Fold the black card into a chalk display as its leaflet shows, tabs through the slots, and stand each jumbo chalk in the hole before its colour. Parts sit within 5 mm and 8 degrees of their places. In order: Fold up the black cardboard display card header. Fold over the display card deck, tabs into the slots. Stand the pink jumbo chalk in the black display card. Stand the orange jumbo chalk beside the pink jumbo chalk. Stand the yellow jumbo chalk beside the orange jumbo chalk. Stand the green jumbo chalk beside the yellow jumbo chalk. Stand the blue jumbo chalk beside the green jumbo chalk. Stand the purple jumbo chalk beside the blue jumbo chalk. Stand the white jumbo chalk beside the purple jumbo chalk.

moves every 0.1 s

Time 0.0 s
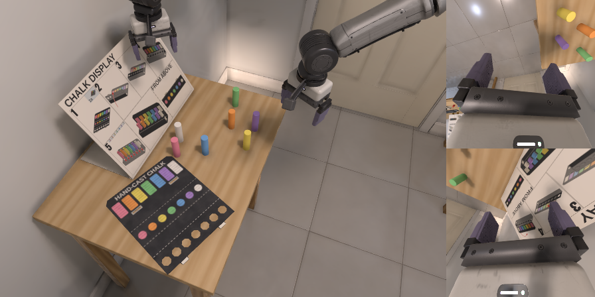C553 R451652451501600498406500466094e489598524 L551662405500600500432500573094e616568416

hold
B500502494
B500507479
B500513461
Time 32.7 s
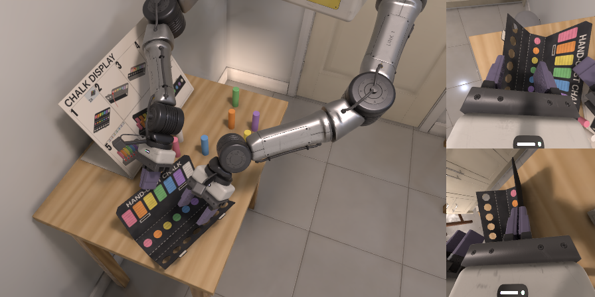C553 R451690362472570434432535565001e458636472 L481687343447570452428493569055e581638391

hold
L502502501
hold
hold
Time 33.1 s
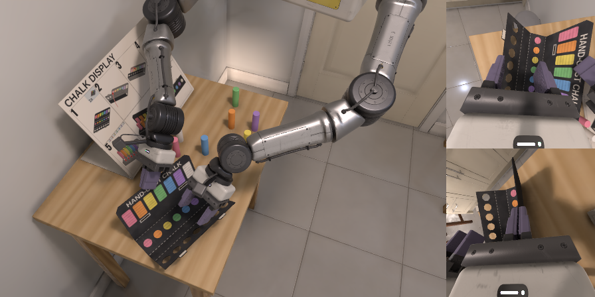C553 R451690362473570434432535565001e458636472 L481687343447570452428493569055e582639391

L504505498506500504500
L507509495511500509500
L509512493512500512500
L508511494512501512500
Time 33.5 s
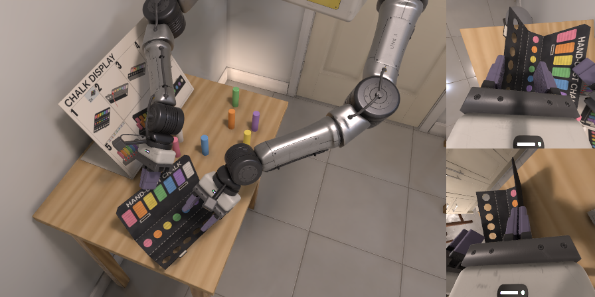C553 R451690362473570434432535565001e458636472 L483690341438569461430475567055e585641391

L508511494512501512500
L507511494512501512500
L506513496511500510500
L502514499509500508500
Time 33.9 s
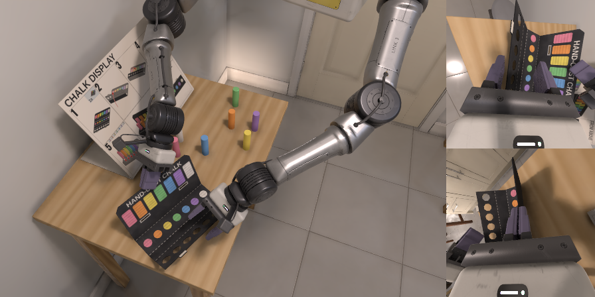C553 R451690362472570434432535565001e458636472 L486695338428563473436454561055e587645392

L498513504505500505500
L495512507
L496507505
L499503502
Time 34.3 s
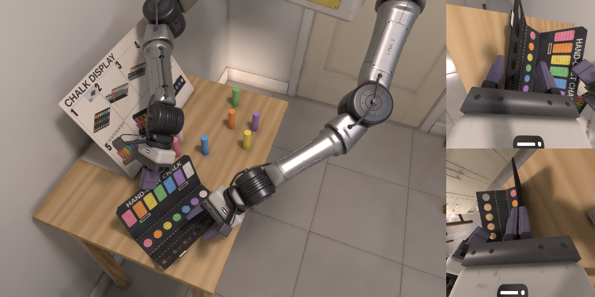C553 R451690362473570434432535565001e458636472 L484699340426562474438450560055e585648395

hold
L502501501500500500460
L501501501500500500460
L501501501500500500460
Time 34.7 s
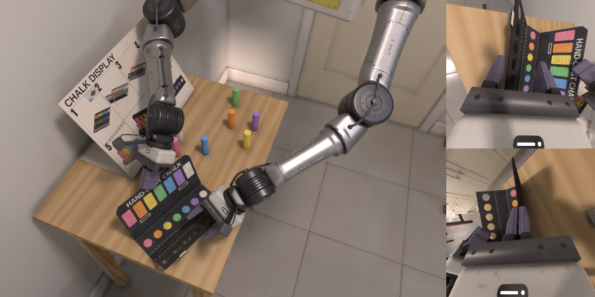C553 R451690362473570434432535565001e458636472 L484699340426562474438450560053e585648395

hold
L501500500500500500460
L501500500500500500460
hold
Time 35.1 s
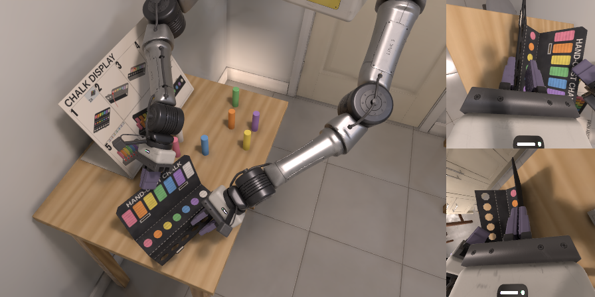C553 R451690362473570434432535565001e458636472 L484699340426562474438450560017e585648395

hold
hold
hold
hold
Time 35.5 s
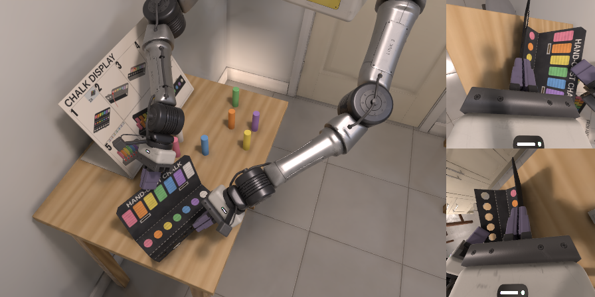C553 R451690362473570434432535565001e458636472 L484699340425561474438449560001e585648395

hold
hold
L501501501497500496500
L500500502494501493500
L498500504490501490500
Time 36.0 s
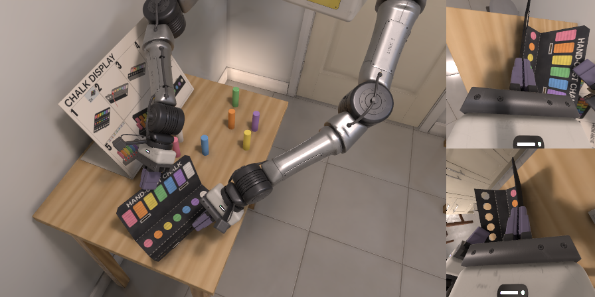C553 R451690362472570434432535565001e458636472 L483698341429564471435456562001e584647394

L497501505488501487500
L496501506486500485500
L496502507486500485500
L495503507486501485500
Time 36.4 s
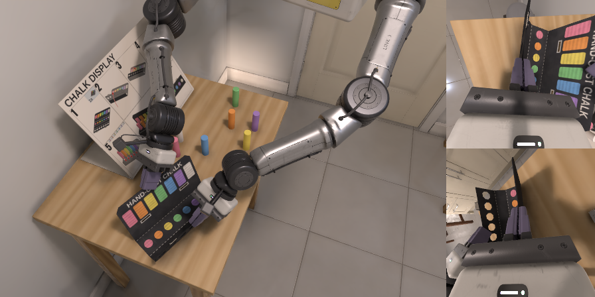C553 R451690362473570434432535565001e458636472 L482698342441570460429479567001e581644394

L495504507487501485500
L495504507487500486500
L495506507487500486500
L494506507487501486500
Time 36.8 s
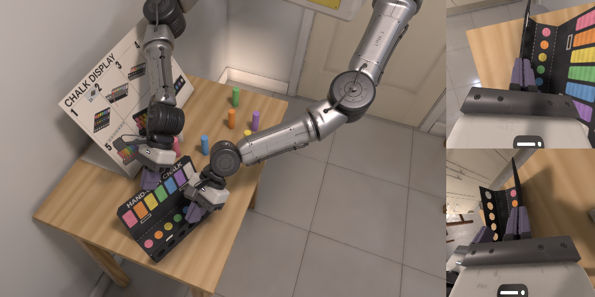C553 R451690362473570434432535565001e458636472 L480699344457571444428510568001e574642397

L494506508487501486500e477495512
L495506507490500489500e479495511
L496505505493500492513e484496509
L498504504497501496500
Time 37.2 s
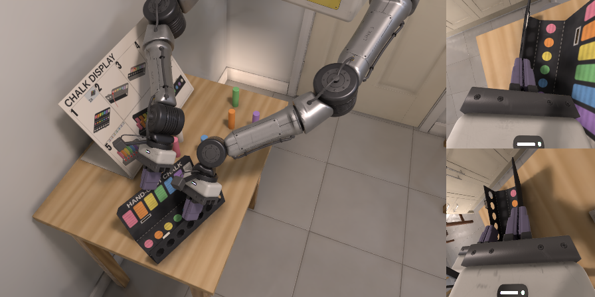C553 R451690362473570434432535565001e458636472 L478700346468568434431531565001e566640401

hold
hold
hold
hold
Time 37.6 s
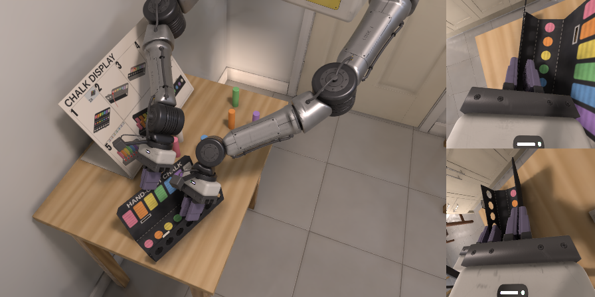C553 R451690362473570433432535564001e458637472 L478700346467568434431531566014e565640401

L501500500501500501530
L504491497504500504500
L509481492507500508500
L515472487506500510500
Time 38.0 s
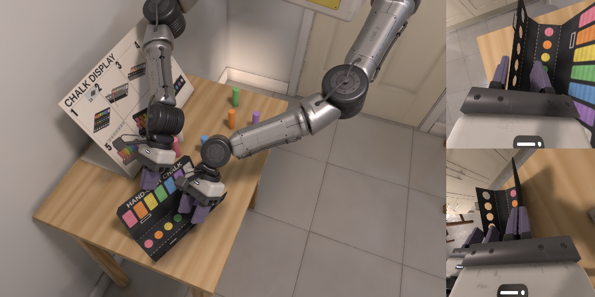C553 R451690362473570433432535564001e458637472 L480695344462570439429521567044e570638397

L520472483504501510500
L524480478502501507500
L527493476500501504500
L519499484
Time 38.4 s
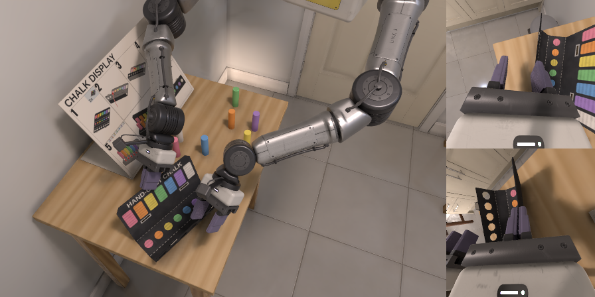C553 R451690362473570433432535565001e458637472 L490688335456567440428514568044e583635389

hold
L500501501
hold
L501501500
hold
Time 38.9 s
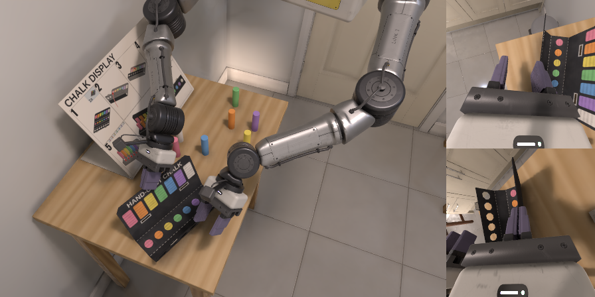C553 R451690362473570433432535565001e458637472 L490688335455567440428514569044e585635389

L501502501
L500513502497500497500
L498522504495500495500
L491516510494500494500
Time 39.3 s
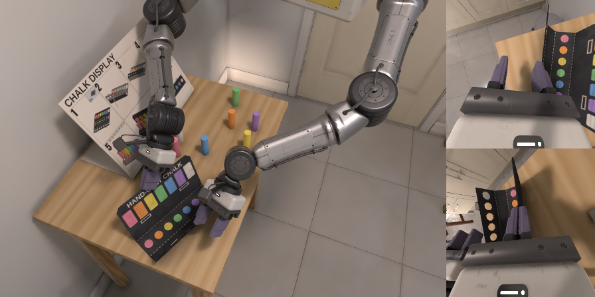C553 R451690362473570433432535565001e458637472 L489694336458566437429520568044e583637390

L486502514495500495500
L485495516496500496500
L487497515
L489500513501500501500
